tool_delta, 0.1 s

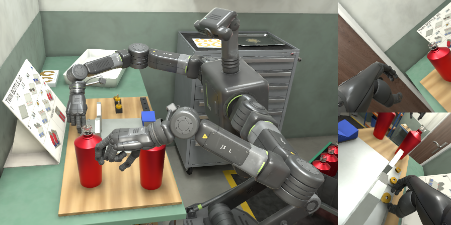R -320 710 1198, 0 100 0, 15 0 -99, 29, tips 15 25 124, 23 69 125, 6 69 125, -10 40 66, -22 39 60. L -121 525 716, -42 91 0, 91 42 2, 40, tips 15 -19 124, 24 -75 126, 7 -74 125, -10 -40 66, -21 -39 59. Base. Camera 762, 2 46 89, 100 -5 0

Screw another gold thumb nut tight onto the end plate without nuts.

R522495498499499498501t501500500i500500500m500500500r500500500l500500500 L501501498500500500500t500500500i500500499m500500500r500500499l501500500 B500500500
